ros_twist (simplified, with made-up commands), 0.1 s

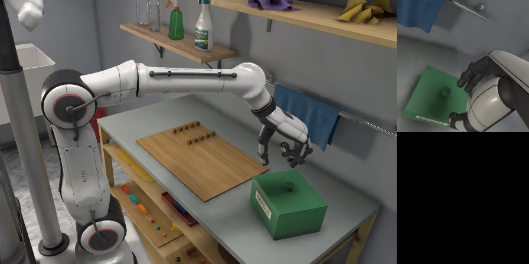R 578 -76 242, 1 3 -100, 92 -40 0, 60, tips 21 26 177, 34 107 178, 8 107 178, -14 57 94, -30 55 85. Base. Camera -40 -658 787, 44 75 -50, 88 -48 4

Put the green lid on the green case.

finished: true
